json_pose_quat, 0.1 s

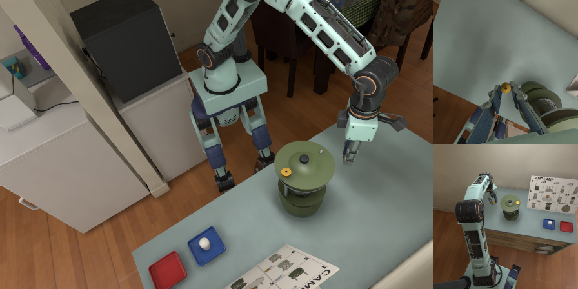R 541 202 1015, 0 -1 -100, 81 -59 1, 25. Base. Camera 878 -192 1706, -63 7 -77, 34 92 -20
{"arm": {"position": [0.541, 0.202, 1.015], "rotation": [0.006, 0.892, 0.453, -0.001], "gripper": 0.025}, "base": [0.000, 0.000, 0.000]}

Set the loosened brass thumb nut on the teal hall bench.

{"arm": {"position": [0.542, 0.213, 0.962], "rotation": [0.006, 0.953, 0.304, 0.004], "gripper": 0.016}}
